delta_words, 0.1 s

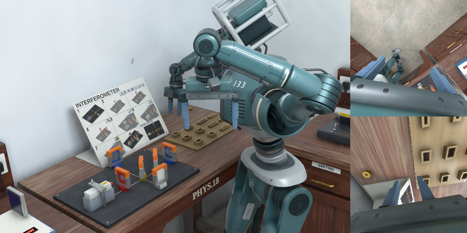R -59 879 2176, -12 98 -17, 79 -1 -62, 42. L 58 495 1134, 0 100 -1, -99 0 14, 110. Base. Camera 1824, -2 38 92, 100 7 0

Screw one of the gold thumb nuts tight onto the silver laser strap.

R left 41 down 23 away 36 cw 4 L right 0 B500500500
